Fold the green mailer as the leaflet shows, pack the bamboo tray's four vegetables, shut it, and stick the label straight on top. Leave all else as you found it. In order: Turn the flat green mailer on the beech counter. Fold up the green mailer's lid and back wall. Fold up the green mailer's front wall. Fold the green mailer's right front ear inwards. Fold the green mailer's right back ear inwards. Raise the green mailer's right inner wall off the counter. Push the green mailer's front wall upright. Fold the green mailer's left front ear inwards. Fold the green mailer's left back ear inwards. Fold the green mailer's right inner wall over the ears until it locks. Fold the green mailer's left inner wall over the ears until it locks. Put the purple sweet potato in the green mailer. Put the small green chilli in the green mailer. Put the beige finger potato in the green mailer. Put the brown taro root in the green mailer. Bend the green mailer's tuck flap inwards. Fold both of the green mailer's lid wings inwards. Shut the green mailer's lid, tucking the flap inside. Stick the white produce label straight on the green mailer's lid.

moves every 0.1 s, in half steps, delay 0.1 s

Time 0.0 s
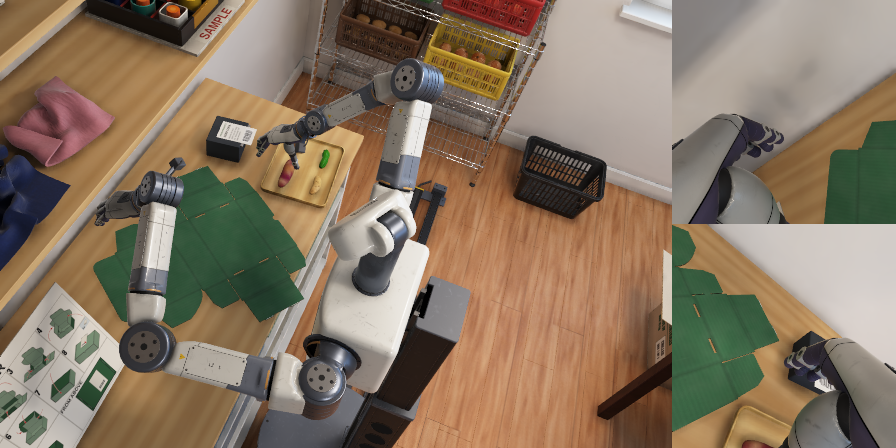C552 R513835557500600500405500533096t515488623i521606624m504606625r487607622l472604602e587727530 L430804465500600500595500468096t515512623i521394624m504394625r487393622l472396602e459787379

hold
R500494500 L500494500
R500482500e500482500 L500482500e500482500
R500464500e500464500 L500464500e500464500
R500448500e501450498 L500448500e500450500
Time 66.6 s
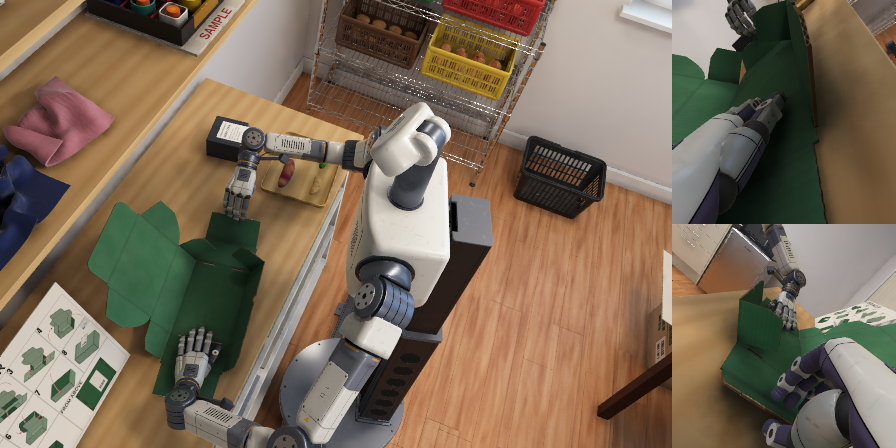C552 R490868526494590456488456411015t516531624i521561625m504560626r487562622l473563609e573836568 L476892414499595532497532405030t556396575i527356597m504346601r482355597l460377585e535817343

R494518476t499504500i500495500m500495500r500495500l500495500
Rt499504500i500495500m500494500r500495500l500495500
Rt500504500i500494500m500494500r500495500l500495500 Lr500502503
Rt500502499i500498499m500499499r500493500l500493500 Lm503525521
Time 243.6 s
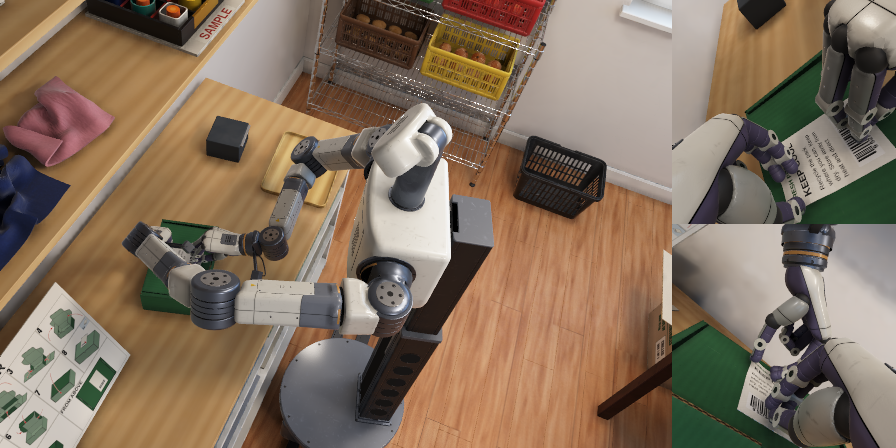C552 R465857479441581503419441504000t515543624i524551626m507551626r490541560l479540554e535829558 L443856476499600492497492400021t515471625i524435625m506435625r490460566l479461559e487772401

Rt500503499m500498499r499500500l500500501
Rr499500501 Lm500496502
R494492500t500502500i499499500m499500500 L498530491t500509499i501481500m500485501
R498468501t500493501i501508501m500508501r500500502l500500502 L502528492t500517499i500473499m500477501
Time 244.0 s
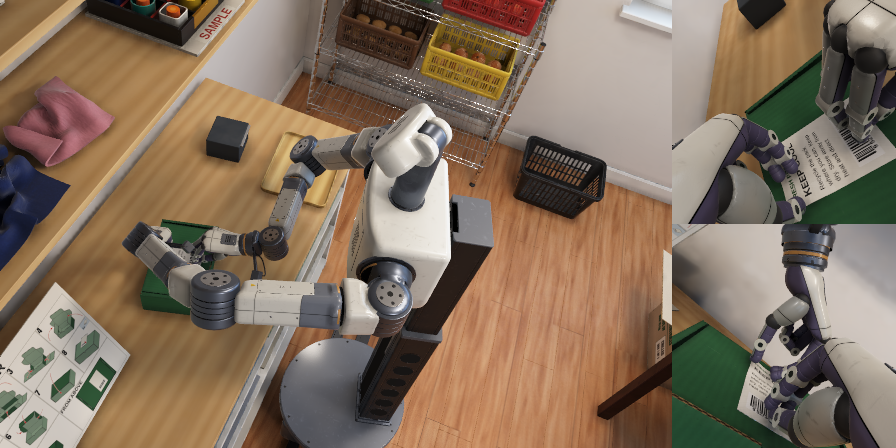C552 R465857479442581503419442504000t515542624i524550625m507551625r490541561l479540555e535829558 L443856476499600492498492400021t515471625i524435625m506435625r490460566l479461559e487772401

R505444512501498498500t500482501i500518501m501519501r500500502l501498503 L506524493i500472499m500475501
R518434532501496496500t500478500i501522500m500520500r500500502e503468542 L510520501496502499500t500508500i500473499m500477501
R532440556500494494500i499516499m500516499r500500502l500499503e517456567 L514516504i500478499m500481501
R544446576500492494500i499509499r500500502e535444586 L515512506
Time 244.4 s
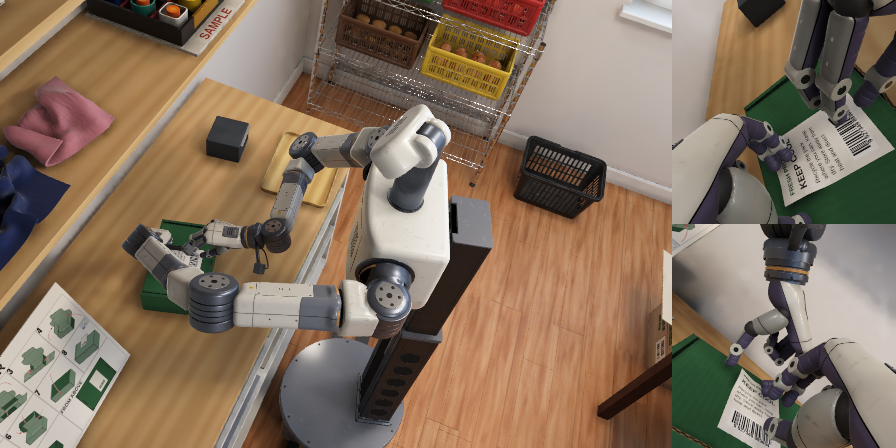C552 R468846482443582502418443502030t515525625i525569626m507569626r490541563l479539558e536823564 L443856474499600492498492400055t515487624i523415624m506419624r490460566l479461559e487771399

R547454579498490491500m500503500r500500502 L514506504t500499500i501492500m501489502
R545460572500490492500 L512498501i501499501m501491502
R534472553500494494500r500499501 L508480494496504499500i501509502m501495503
R517486527 L505452489i500515502m501499502
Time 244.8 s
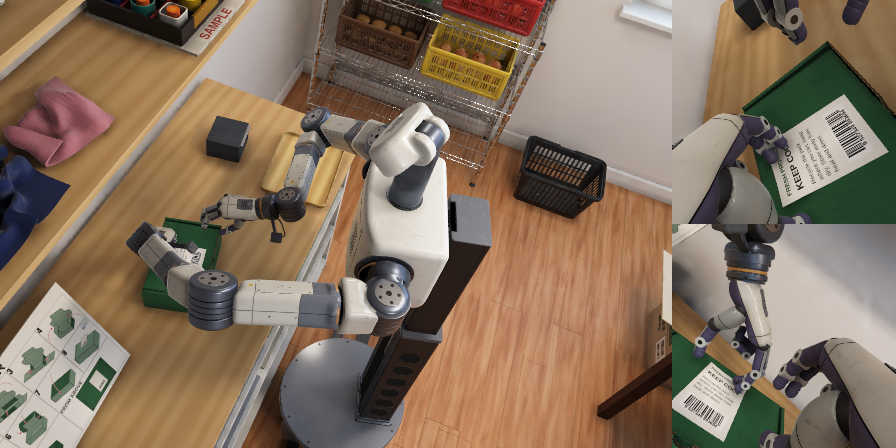C552 R477837496447585498415447497040t515519624i524575626m507574625r490541565l478539560e545813580 L445856475499600490497490401064t515486624i524405624m506409625r490460566l479461559e487768398

L501432471502502499500i500514501m501507501
L498436439511500499500m500511499
L495452403517500498500m500510498
L494464384521500497500
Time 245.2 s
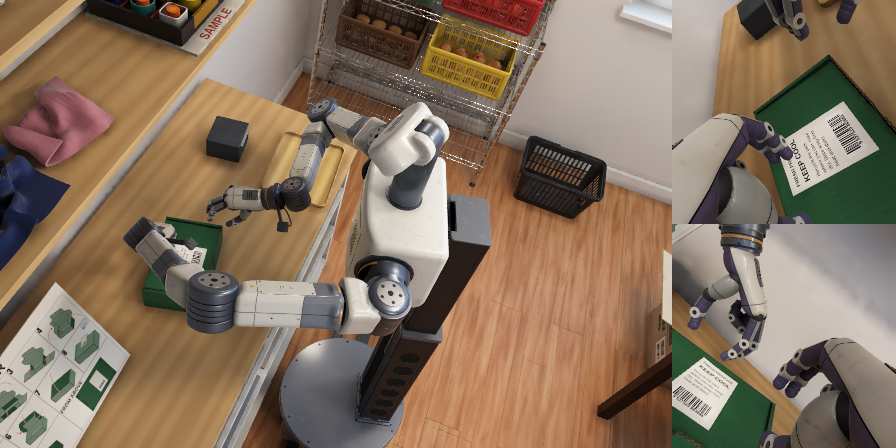C552 R478836498448585498415448497040t515519624i524575626m507574626r490540566l478539560e546812581 L446844468499600494496494400053t515486624i524420626m507416626r490460566l479461559e489762385

L493472378521500497500
L493476378523500498500m500501500
L493478386521500497500
L495482397519500497500
